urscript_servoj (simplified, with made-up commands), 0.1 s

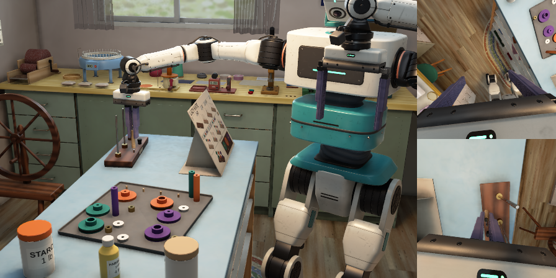R joints 105 103 -112 76 -92 82 -45, 255 -700 850, 0 0 -100, 31 -95 0, 12. L joints 122 39 -96 102 -62 99 -116, 410 161 1101, 0 0 -100, 0 -100 0, 128. Torso joints 347. Base. Camera 1489 536 1419, -77 -55 -32, -59 81 1
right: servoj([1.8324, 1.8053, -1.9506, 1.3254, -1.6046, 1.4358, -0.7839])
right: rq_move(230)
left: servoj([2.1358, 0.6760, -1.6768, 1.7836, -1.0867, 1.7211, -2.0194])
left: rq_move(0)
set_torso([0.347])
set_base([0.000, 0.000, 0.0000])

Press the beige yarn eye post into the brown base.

right: servoj([1.8214, 1.8020, -1.9734, 1.3242, -1.5932, 1.4044, -0.7571])
right: rq_move(255)
set_base([0.000, 0.000, -0.0002])
